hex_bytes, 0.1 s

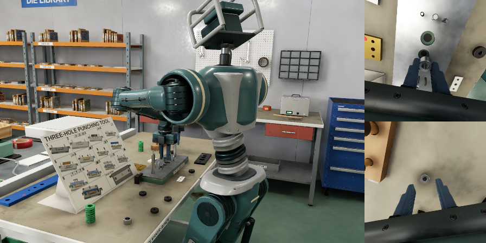R -37 509 1769, 0 100 0, 97 0 26, 40. L -73 489 1445, 0 100 -1, 94 -1 -35, 22. Base. Camera 561, 1 21 98, 100 -2 0

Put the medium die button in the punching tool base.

800800800800800800A358027FC826800800800FFF800800800
